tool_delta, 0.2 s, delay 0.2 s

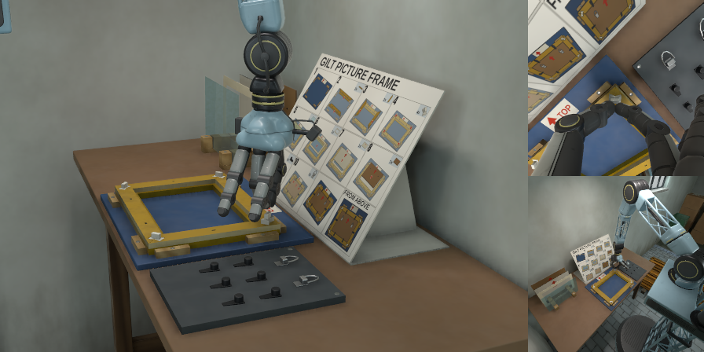R 7 462 1273, -1 100 0, -40 -1 -92, 0, tips 0 -13 176, 30 126 156, 0 7 176, -30 126 155. Base. Camera 538, 0 31 95, 100 0 0

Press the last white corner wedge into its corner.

R502500523501501500500t500504498i500500500m500499500r500502498 B500500500
